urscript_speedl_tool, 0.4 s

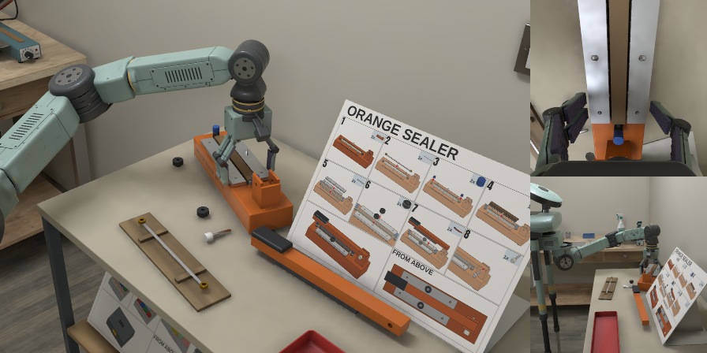R -13 721 1160, 0 100 0, 91 0 41, 97. Base. Camera 1630, 2 53 85, 100 -3 0

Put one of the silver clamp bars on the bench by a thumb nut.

speedl(in_tool([0.000, 0.000, 0.000, 0.00, 0.00, 0.00]), a=5)
rq_move(87)
set_base([0.000, 0.000, 0.000])
